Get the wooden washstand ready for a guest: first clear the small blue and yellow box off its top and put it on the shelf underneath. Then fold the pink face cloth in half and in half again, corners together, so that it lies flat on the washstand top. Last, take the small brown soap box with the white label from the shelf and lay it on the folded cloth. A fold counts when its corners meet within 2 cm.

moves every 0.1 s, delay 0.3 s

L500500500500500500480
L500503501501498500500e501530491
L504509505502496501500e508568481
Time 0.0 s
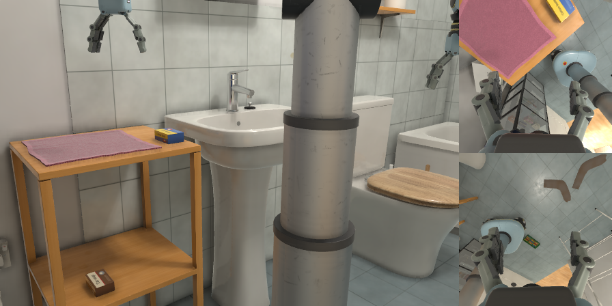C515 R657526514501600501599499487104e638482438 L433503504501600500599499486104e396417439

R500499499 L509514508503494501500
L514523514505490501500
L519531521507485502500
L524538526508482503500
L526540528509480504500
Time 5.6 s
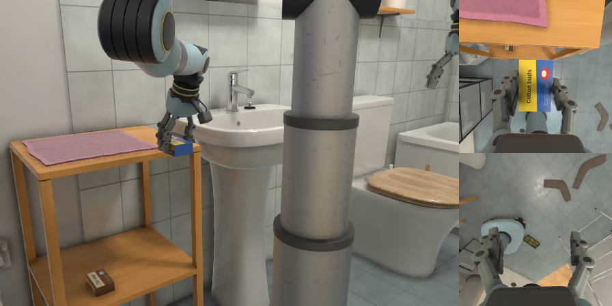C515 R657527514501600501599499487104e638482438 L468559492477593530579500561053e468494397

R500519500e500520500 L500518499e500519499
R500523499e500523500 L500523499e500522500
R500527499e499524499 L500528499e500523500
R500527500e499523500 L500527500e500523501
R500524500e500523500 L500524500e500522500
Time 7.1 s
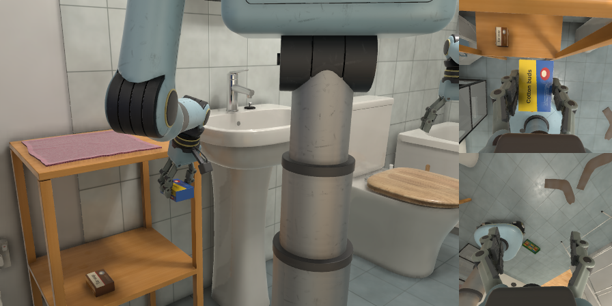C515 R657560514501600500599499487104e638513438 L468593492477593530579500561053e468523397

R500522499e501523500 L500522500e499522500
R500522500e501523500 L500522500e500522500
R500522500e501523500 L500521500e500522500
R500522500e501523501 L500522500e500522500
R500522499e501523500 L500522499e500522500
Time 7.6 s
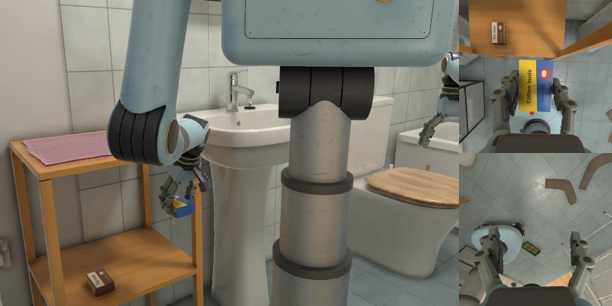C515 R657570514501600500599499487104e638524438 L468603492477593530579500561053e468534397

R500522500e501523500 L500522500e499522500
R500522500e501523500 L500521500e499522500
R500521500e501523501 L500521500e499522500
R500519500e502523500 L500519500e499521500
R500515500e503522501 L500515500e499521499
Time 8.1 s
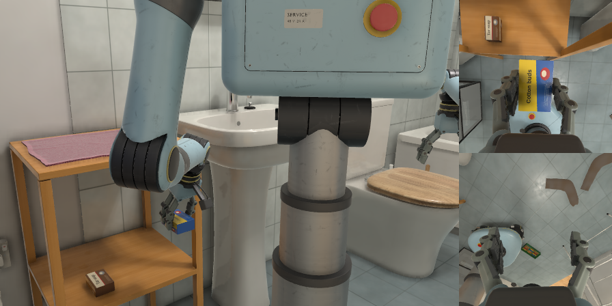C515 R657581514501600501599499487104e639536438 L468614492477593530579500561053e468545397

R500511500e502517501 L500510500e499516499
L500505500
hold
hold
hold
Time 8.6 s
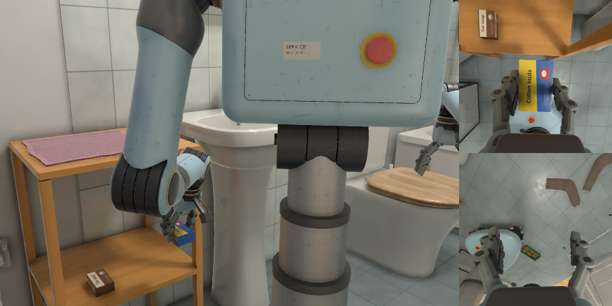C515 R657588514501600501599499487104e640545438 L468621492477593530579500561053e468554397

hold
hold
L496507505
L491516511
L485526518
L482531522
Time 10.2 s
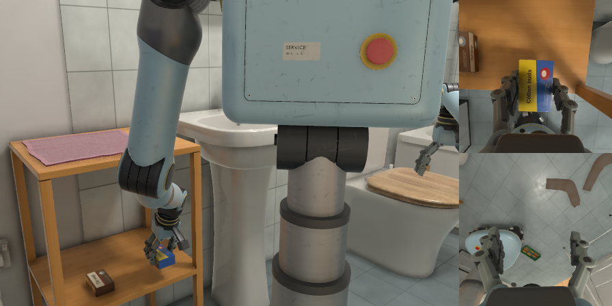C515 R657588514501600501599499487104e640545438 L449654516477593530579500561053e462557435

L495506507
hold
hold
hold
L501501499
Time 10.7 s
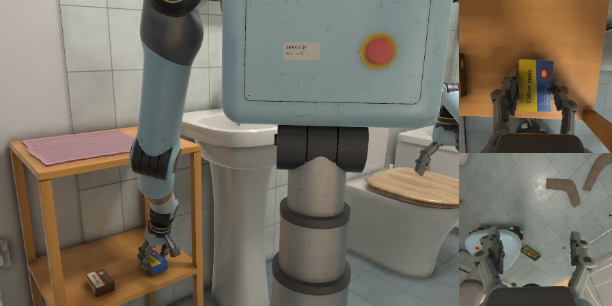C515 R657588514501600501599499487104e640545438 L444662523477593530580500561053e464555448

L500503500
L500504500
L500504500
L500505499
L500505500
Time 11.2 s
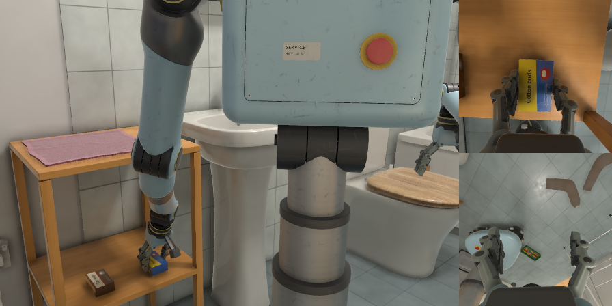C515 R657588514501600500599499487104e640545438 L444663523477593530580500561053e464554449

L500505500
L500499499
hold
hold
hold
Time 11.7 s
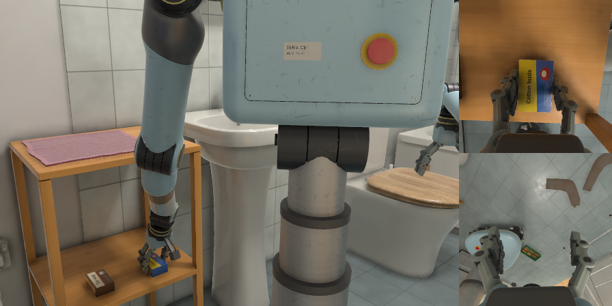C515 R657588514501600501599499487104e640545438 L444664523477593530580500561053e465554451

hold
hold
L500500500500500500524
hold
hold
hold
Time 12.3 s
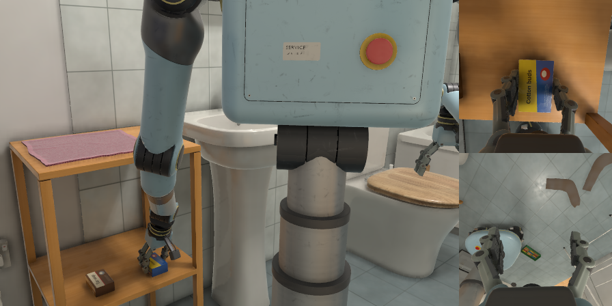C515 R657588514501600501599499487104e640545438 L444664523477593530580500561055e464554451

hold
hold
L501494498
L503485496
L509475489
L516469480
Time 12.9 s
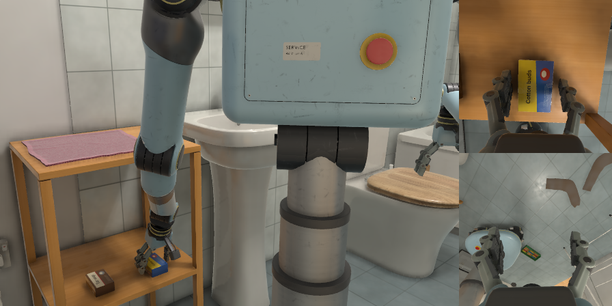C515 R657588514501600500599499487104e640545438 L444664523477593530580500561077e464554450

L524470469
L530477461
L533484458
L534485457
L530477462
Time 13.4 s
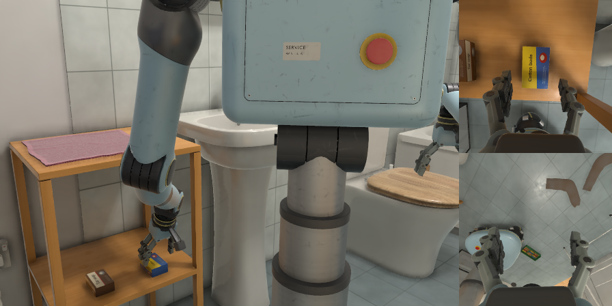C515 R657588514501600500599499487104e640545438 L451651514477593529580500561077e463558425

L524466469
L516461480
L509465490
L503475497500501500500
L500488500
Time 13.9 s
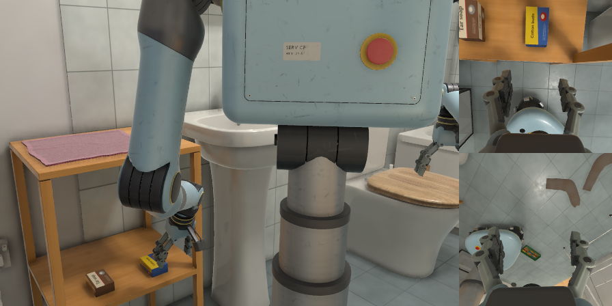C515 R657588514501600501599499487104e640545438 L466636495477593530579500561077e468556403

hold
hold
hold
R500499500 L500499500
R500496500 L500496501
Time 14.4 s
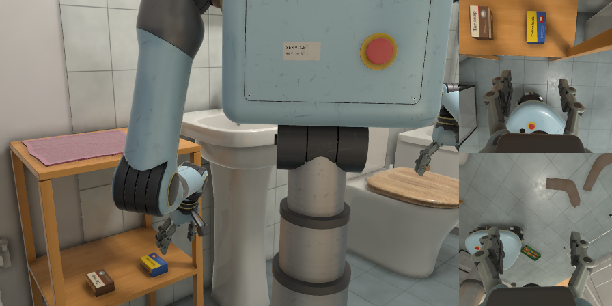C515 R657588514501600500599499487104e640545438 L466630494477593530580500560077e467555401

R500491500e500492500 L500492501e500493500
R500486500e499485500 L500486501e500486500
R500480500e498478500 L500481500e501480500
R500477500e499477500 L500477500e500478499
R500471500e500475500 L500472500e499477498
R500472500e500476500 L500472500e499477498
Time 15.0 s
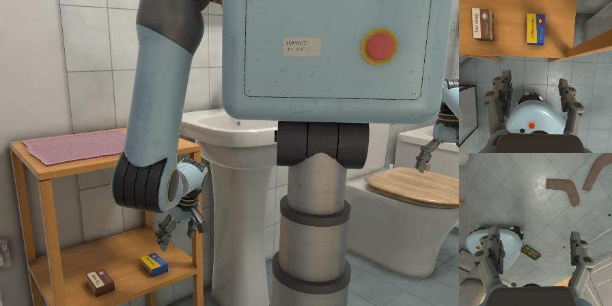C515 R657583514501600501599499487104e640540438 L466625494477593530580500560077e467550401

R500475500e499477500 L500475499e500478499
R500478500e499478500 L500478499e500478499
R499479500e499478499 L500479500e500479500
R499478499e499478499 L500479500e500479500
R500479499e499478499 L500479500e500479500
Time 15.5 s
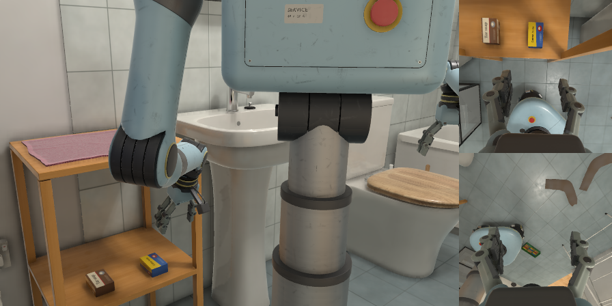C515 R657571515501600501599499487104e639528438 L466613494477593530580500560077e467539400

R500478500e499477500 L500478500e500478499
R500479500e499477500 L500478500e500478500
R500478500e499477500 L500478500e500478500
R500477499e500477499 L500477499e500478499
R500478500e499477499 L500478500e500478500
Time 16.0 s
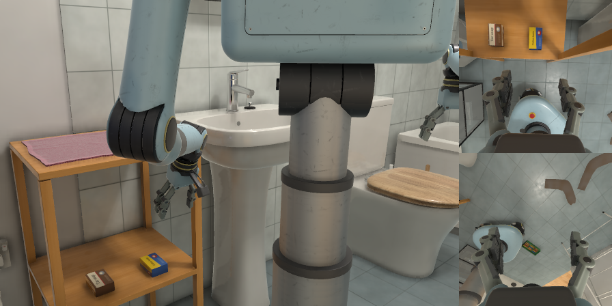C515 R657560514501600501599499487104e639516438 L466602494477593530580500560077e467528400

R500477500e499477500 L500477500e500478500
R500478500e499478500 L500478500e500478500
R500478500e499478500 L500478500e500478500
R500479499e499478499 L500478499e500478500
R499478500e499478499 L500478500e500478500
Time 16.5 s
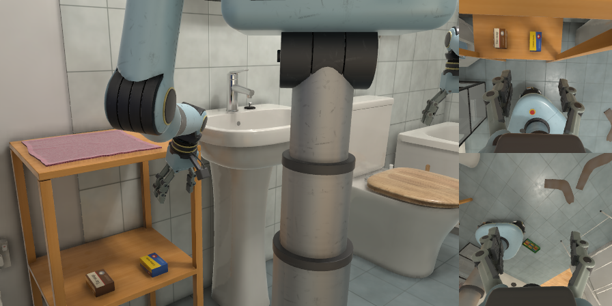C515 R657548515501600501599499487104e639505438 L466590494477593530580500560077e467517400

R499478500e499478500 L500478500e500478500
R500480500e499478500 L500480500e500478501
R500484500e499478499 L500484500e501478501
R500489499e499484499 L500489500e501484501
R500494499
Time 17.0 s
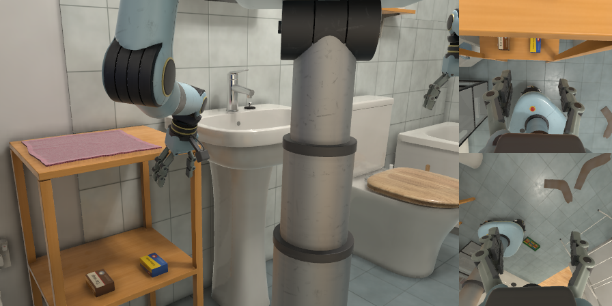C515 R657538514501600501599499487104e638494438 L466580494477593530580500560077e468506400

L500498499
hold
hold
R500499500
hold
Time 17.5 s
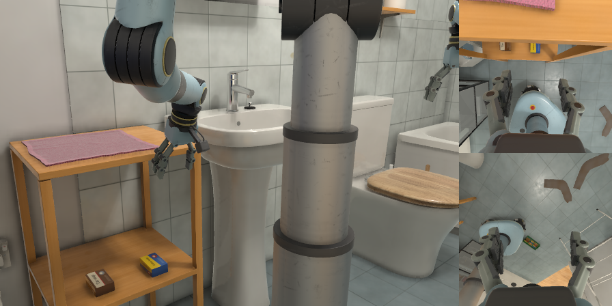C515 R657535514501600500599499487104e638490438 L466577494477593530580500560077e468502400

L496497497497499500460
L489492491492499501460
L480485484485499502460
L471479476478499503461
L464474470473498504500
L461471467470498505500
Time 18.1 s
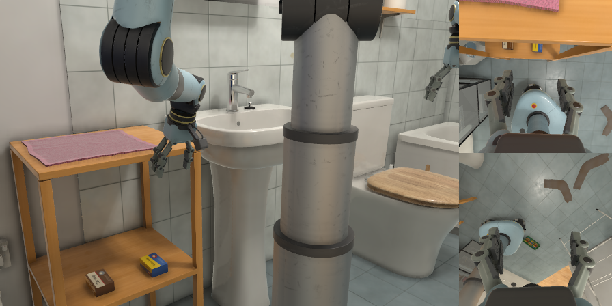C515 R657535514501600501599499487104e638490438 L464575492476594523579505561062e464502402

L459471467469497505500
L457471469471497503500
L454474474476497500500
L450479481483498497500
L446485488491497493500
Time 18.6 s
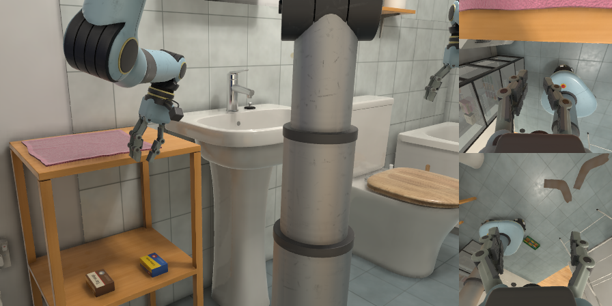C515 R657535514501600501599499487104e638490438 L444561475469592474576540552029e445498412

L444491495498496489500
L444494501504496486500
L445496504507496485500
L447496505508496486500
L449496505507496486500
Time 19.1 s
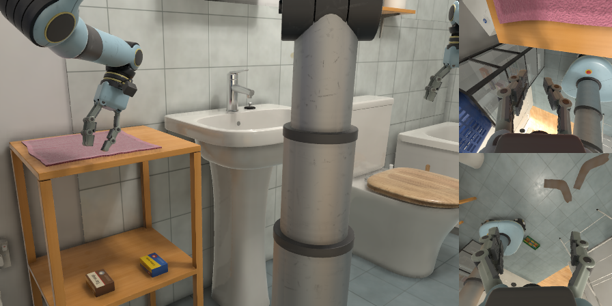C515 R657534514501600501599499487104e638490438 L417555470484591461579536550029e416477418

L454495505507496487500
L462496504506497490500
L474497502504498494500
L488499501
hold
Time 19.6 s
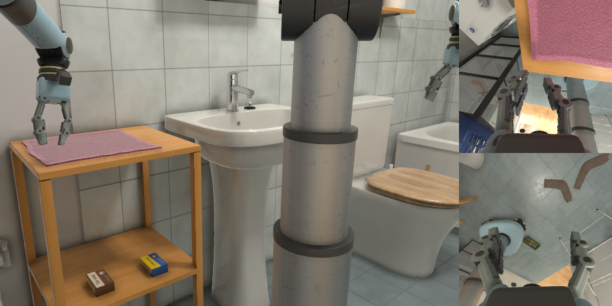C515 R657534514501600501599499487104e638490438 L393553473507595471581511558029e402456423

hold
hold
L501500499501500500500
hold
L501505501506499500500
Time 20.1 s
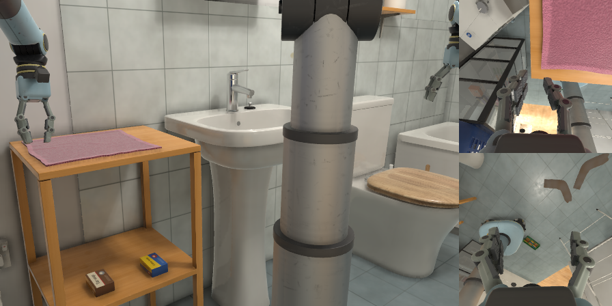C515 R657534514501600501599499487104e638490438 L390553473510596473581509558029e402455424

L502512503512497501500
L503520503519496501500
L503524503522496501500
L502524503519497501500
L501521502513498500500
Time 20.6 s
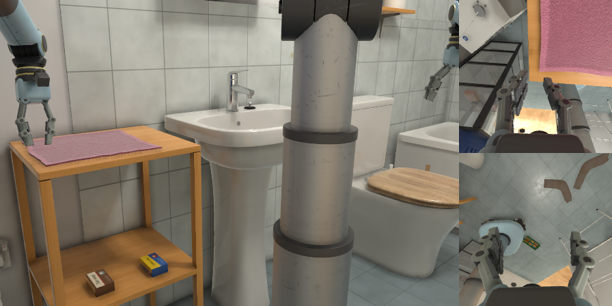C515 R657534514501600501599499487104e638490438 L391556474510598483579503561029e400451421

L501513501507499500500
L500505500
hold
L500500500
hold
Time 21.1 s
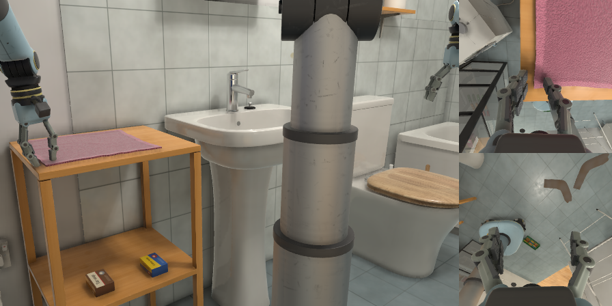C515 R657534514501600501599499487104e638490438 L392566475509599507577488563029e401453415

hold
hold
L500500500
L500501500
L500502500
L500502500
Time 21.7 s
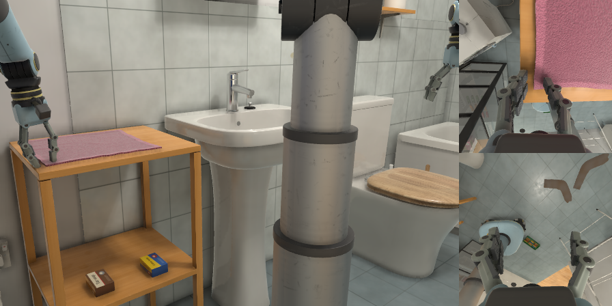C515 R657534514501600501599499487104e638490438 L392566475509599507577488563029e402454415

hold
hold
L502501501
L503502502501500500490
L504502503
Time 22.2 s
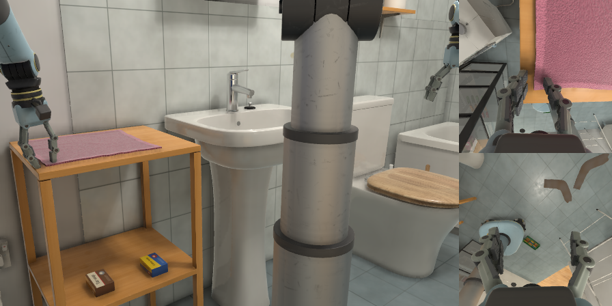C515 R657534514501600501599499487104e638490438 L392566475509599507577488563029e402455415

L505502503500500499483
L504501503500500499500
L503501502500500500494
L502501501500500500495
L502501501
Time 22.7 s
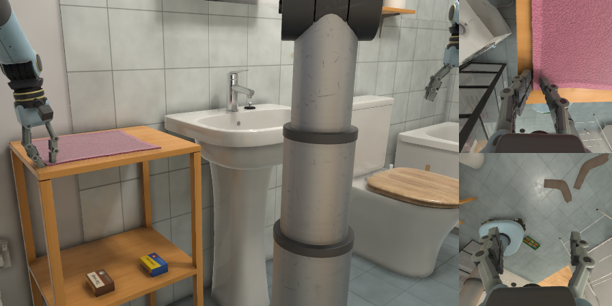C515 R657534514501600501599499487104e638490438 L393567476510599508577488563010e402456415

hold
hold
hold
L503496501498496502490
L506490502495491505500
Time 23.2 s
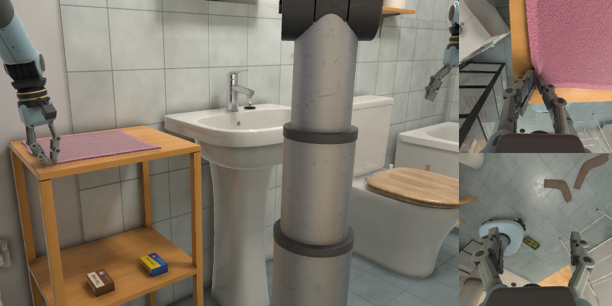C515 R657534514501600501599499487104e638490438 L394566477510599508577488563004e403456415

L510483504492486508500
L513477506490482510500
L517474509490478510500
L520474512491476509500
L526476515495475506500
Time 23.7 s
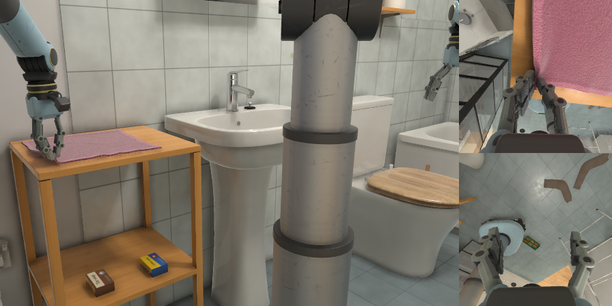C515 R657534514501600501599499487104e638490438 L398561478499600499565501576004e401452418

L532479519499474503500
L537483523503474499500
L540488526506476496500
L541492528508483496500
L542495528507489496500
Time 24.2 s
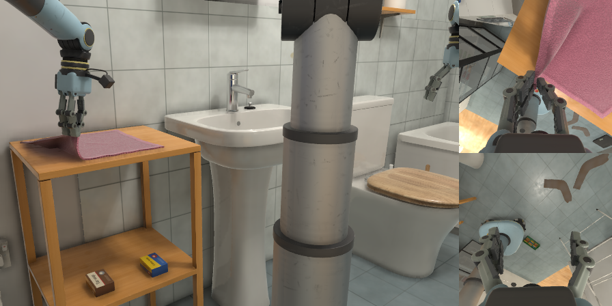C515 R657534514501600501599499487104e638490438 L411549486493599490528511595004e403457421

L542498529505498497500
L540502530503505498500
L539507530501514500500
L536510528498520502500
L530513523496524503500
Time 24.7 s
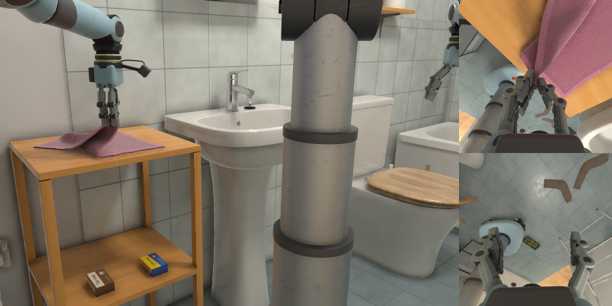C515 R657534514501600501599499487104e638490438 L432547501500600499515501599004e415476424

L523515518494525504500
L517516513492526505500
L513516510492526506500
L510516508492526506500
L509516508492525506500
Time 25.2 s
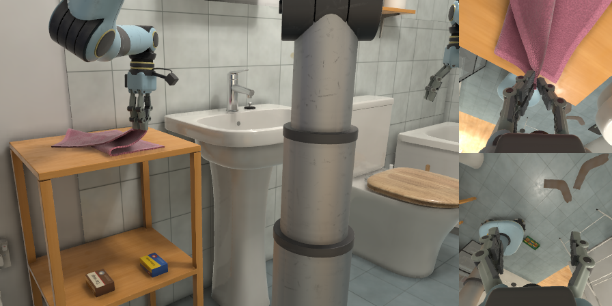C515 R657534514501600501599499487104e638490438 L446553512494600493551510586004e440494437

L507513507493521505500
L505510505495516504500
L502505502497509502500
hold
hold
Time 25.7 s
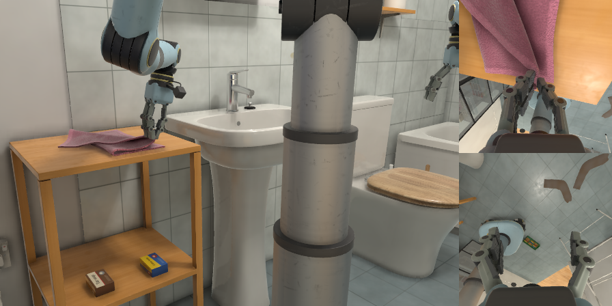C515 R657534514501600501599499487104e638490438 L450560516480597485577524559004e456499445

hold
hold
L501503503
L503505507
L504506509
L504504509500501500520
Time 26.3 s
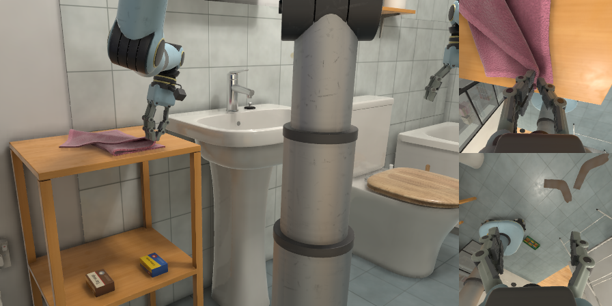C515 R657534514501600501599499487104e638490438 L450561517479597485578526556004e457499446

L502502505
L501501502
hold
hold
L500499500
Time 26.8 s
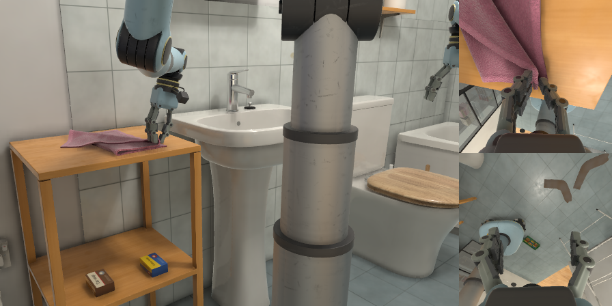C515 R657534514501600501599499487104e638490438 L452563520479597485579526556024e460499449

hold
L502499502
L505498503
L507492505
L507486504
L504476503
L500472501501499500505
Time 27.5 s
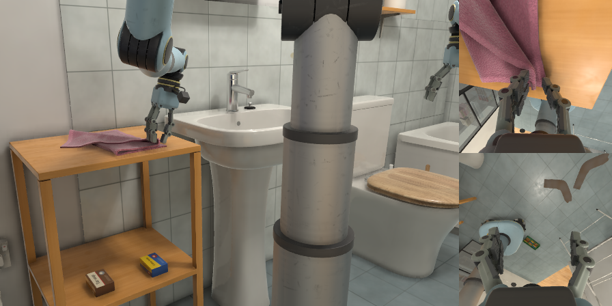C515 R657534514501600500599499487104e638490438 L453562521479597485579526556024e461499450

L492478501504495499500
L484489501507490496500
L473494501512485494500
L463493502515481492500
L454494500515478492500
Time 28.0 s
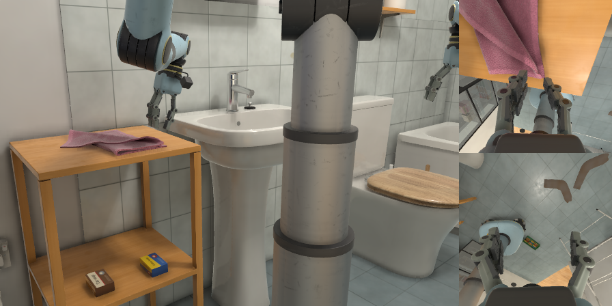C515 R657535514501600500599499487104e638490438 L452552522482598489576521562029e456498449

L448495498512477493500
L445498496508478495500
L444501495505480496500
L445502494504481497500
L445502493503481497500
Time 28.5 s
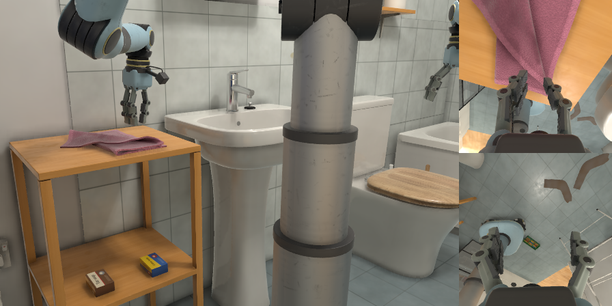C515 R657534514501600501599499487104e638490438 L432550522494600505553499585029e429487439

L445501493503481497500
L445502493503481497500
L446502493503482497500
L449502494503483498500
L458501495502486499500
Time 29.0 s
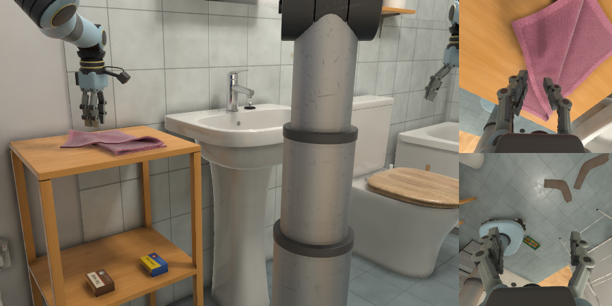C515 R657534514501600501599499487104e638490438 L405551520498600509522492597029e416474438

L470501496502489499500
L484500498501494499500
hold
hold
hold
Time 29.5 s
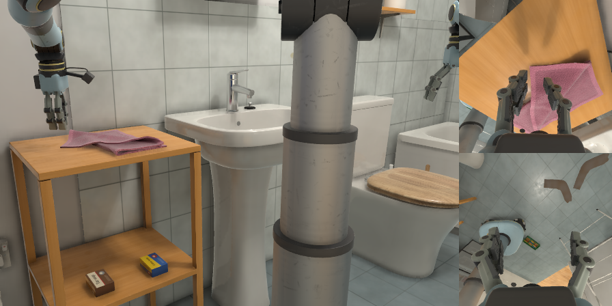C515 R657534514501600501599499487104e638490438 L383552517500599512496488599029e413470441

hold
L505508500500499501500
L509518499500497500500
L512526498500496500500
L510527498500497500500
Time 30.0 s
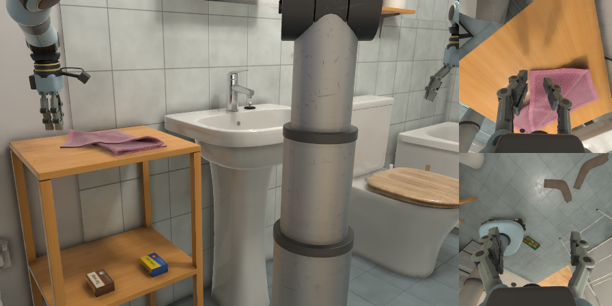C515 R657534514501600501599499487104e638490438 L384553517500599512496488599029e413470441

L507524499500498500500
L503519499
L501510500
L500504499500500501500
hold
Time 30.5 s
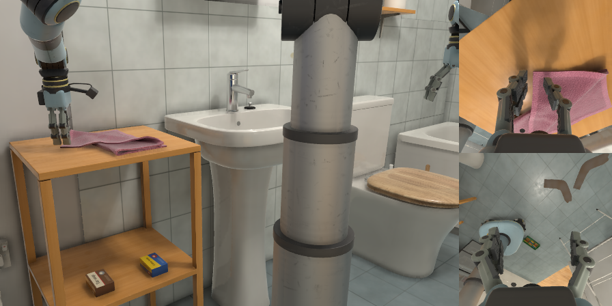C515 R657534514501600501599499487104e638490438 L388564517500599512491488599029e420477444

hold
L500501502
L500501503500500500490
L499501504
L499501504500500500483
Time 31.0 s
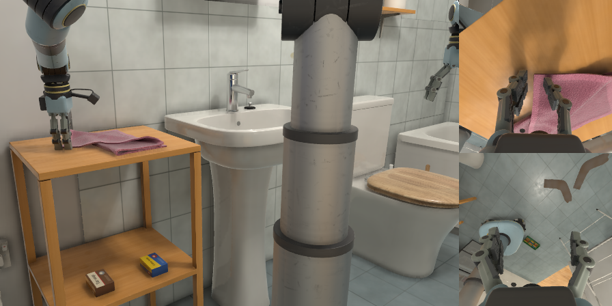C515 R657534514501600501599499487104e638490438 L388566517499599512491488599029e421477444

L499501505
L499500504500500500493
L500500502500500500495
L500501501
L500501501
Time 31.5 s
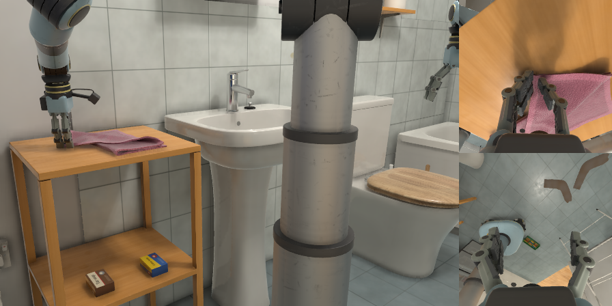C515 R657534514501600501599499487104e638490438 L388566519499599512491488599005e422477448

hold
hold
hold
L502493506500503502500
L505484512501506505500
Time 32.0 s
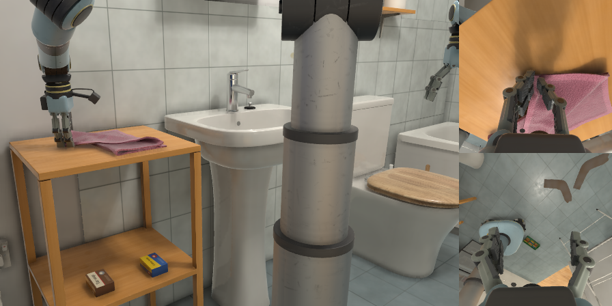C515 R657534514501600501599499487104e638490438 L388566520499599512491488599004e422477448

L508472520501511508500
L511465525501514509500
L512463531501517510500
L513466534501518512500
L514472537501519513500
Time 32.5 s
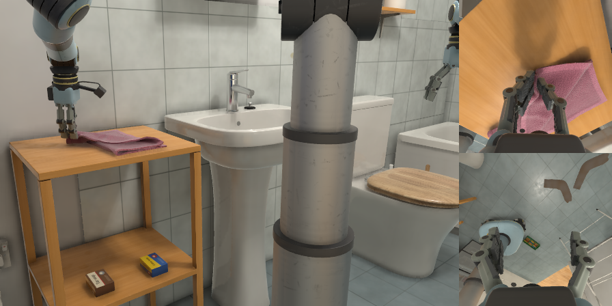C515 R657534514501600501599499487104e638490438 L391555528490598514508486599004e421477447

L515479538501520514500
L516489539501521514500
L516498538502521514500
L516509538502521514500
L515517537502520514500
